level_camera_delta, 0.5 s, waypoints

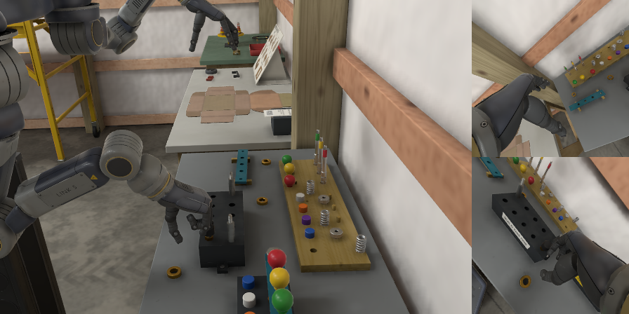R -108 506 710, 0 100 0, 93 0 37, 23, tips 15 17 124, 17 67 124, 7 43 74, -10 41 66, -21 39 59. L -73 226 1203, 0 100 0, -100 0 1, 96, tips 15 12 123, 21 -106 124, 4 -106 125, -13 -107 122, -28 -104 102. Base. Camera 598, -2 43 90, 100 4 0

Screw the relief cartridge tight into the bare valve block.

R521485518500473500499t500503501i498506501m500500500r500500501l500500501 L501500500500500500500 B500500500
